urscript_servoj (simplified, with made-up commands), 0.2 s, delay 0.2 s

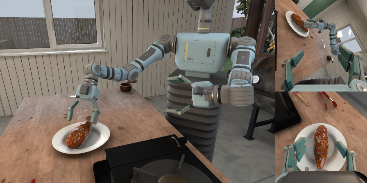R joints 52 25 55 37 -73 -31, 640 -367 91, 64 17 -75, 27 -96 1, 93. L joints 63 -3 39 77 -99 163, 518 -36 212, -15 -96 -22, -49 -12 86, 102. Torso joints 401. Camera 1137 119 457, -85 -40 -35, -42 91 0
right: servoj([0.9159, 0.4435, 0.9530, 0.6390, -1.2677, -0.5338])
right: rq_move(57)
left: servoj([1.0975, -0.0527, 0.6852, 1.3481, -1.7270, 2.8382])
left: rq_move(38)
set_torso([0.401])

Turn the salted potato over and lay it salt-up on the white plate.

right: servoj([0.9132, 0.5268, 1.1944, 0.6975, -1.4849, -0.4158])
left: servoj([1.0982, -0.0538, 0.6832, 1.3463, -1.7247, 2.8374])
